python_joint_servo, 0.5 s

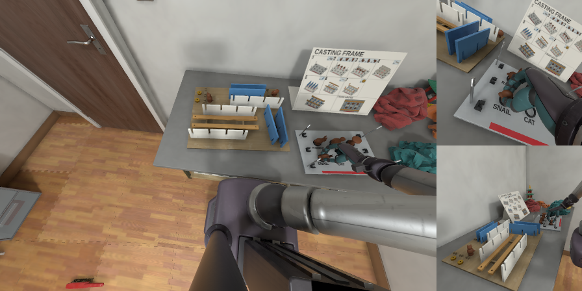R joints 98 38 34 112 41 45 -104, 324 -292 52, 12 26 -96, 98 10 15, 13, tips 15 33 124, 24 61 125, 6 61 125, -10 43 56, -22 41 51. Torso joints 606. Base. Camera 2 161 671, 44 6 -90, 14 -99 0
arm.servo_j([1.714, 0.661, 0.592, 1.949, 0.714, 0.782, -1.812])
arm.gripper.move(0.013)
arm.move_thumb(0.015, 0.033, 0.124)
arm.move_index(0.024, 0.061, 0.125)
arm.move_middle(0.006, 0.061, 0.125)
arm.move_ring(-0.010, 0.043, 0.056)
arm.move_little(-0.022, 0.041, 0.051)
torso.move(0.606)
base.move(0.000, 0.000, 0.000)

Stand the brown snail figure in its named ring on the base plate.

arm.servo_j([1.600, 0.641, 0.516, 1.899, 0.626, 0.808, -1.643])
arm.gripper.move(0.000)
arm.move_thumb(0.016, 0.048, 0.120)
arm.move_index(0.023, 0.054, 0.123)
arm.move_middle(0.005, 0.053, 0.123)
arm.move_ring(-0.010, 0.044, 0.056)
arm.move_little(-0.021, 0.041, 0.051)
base.move(0.000, 0.000, 0.001)
